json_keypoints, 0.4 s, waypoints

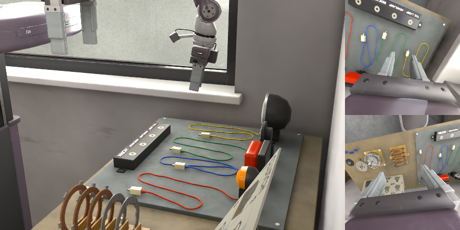R 359 -225 393, 0 0 -100, 0 100 0, 94. L 445 267 186, -17 -2 -98, -13 99 0, 40. Base. Camera 801 -902 531, -33 88 -34, 94 34 -1
{"right": {"points": [359.3, -225.5, 513.1, 359.2, -282.3, 393.0, 359.2, -168.3, 393.2]}, "left": {"points": [465.6, 269.9, 304.4, 440.9, 296.7, 186.1, 448.9, 237.1, 186.3]}, "base": [0.0, 0.0, 0.000]}

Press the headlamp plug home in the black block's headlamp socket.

{"right": {"points": [357.7, -233.0, 513.0, 357.4, -289.8, 392.9, 357.4, -175.8, 393.0]}, "left": {"points": [493.2, 306.8, 209.5, 461.2, 332.7, 92.8, 469.5, 273.1, 92.8]}}
